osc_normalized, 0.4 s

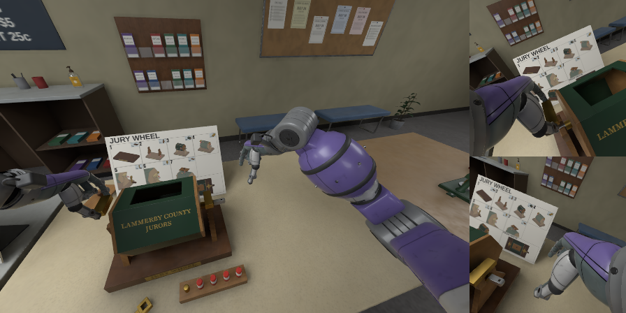R 532 -154 1021, 0 26 -97, 100 2 0, 48, tips 15 4 125, 15 91 125, 6 44 74, -10 41 66. L 499 236 1021, 0 -24 -97, -100 1 0, 30, tips 15 -17 124, 15 -80 125, 6 -45 63, -10 -43 56. Base. Head -15 35. Camera 165 -22 1348, 79 -21 -57, -25 -97 0

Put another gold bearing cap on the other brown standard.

[0.000, 0.000, 0.000, 0.000, 0.000, 0.000, 0.00, 0.000, 0.000, 0.000, 0.000, 0.000, 0.000, 0.000, 0.000, 0.000, 0.000, 0.000, 0.000, -0.057, -0.046, -0.109, -0.004, 0.001, 0.040, 0.69, 0.000, 0.000, 0.000, 0.000, 0.000, 0.000, 0.000, 0.000, 0.000, 0.000, 0.000, 0.000, 0.000, 0.000, 0.000, 0.000, 0.000]
